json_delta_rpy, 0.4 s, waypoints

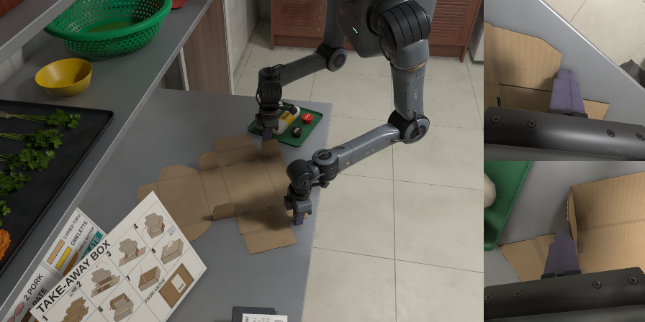R 336 -50 73, 8 0 -100, -10 100 -1, 0. L 303 304 12, 0 0 -100, -10 100 0, 0. Base. Camera 577 1242 1155, -8 -74 -67, -99 15 -5

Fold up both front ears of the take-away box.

{"right": {"position": {"x": -6.9, "y": 44.3, "z": -27.0}, "rotation": {"roll": 1.2, "pitch": -6.9, "yaw": -0.1}}, "left": {"position": {"x": 0.5, "y": -1.4, "z": 0.1}, "rotation": {"roll": -0.2, "pitch": -0.1, "yaw": 0.0}}, "base": {"forward": 0.1, "left": 0.0, "turn_left": 0.0}}
